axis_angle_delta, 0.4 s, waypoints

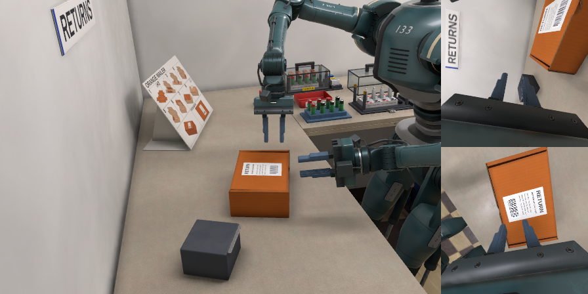R 463 19 165, 7 20 -98, 97 -26 1, 34. L 432 218 170, 96 -26 -12, -10 6 -99, 30. Base. Camera 699 1131 681, -6 -90 -43, -99 11 -8

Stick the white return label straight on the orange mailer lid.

right position: -1.0 -6.6 4.9; rotation: 0.01 0.99 0.12 0.2; gripper: 8.5
left position: -0.1 0.0 0.0
base: 0.0 0.0 0.0
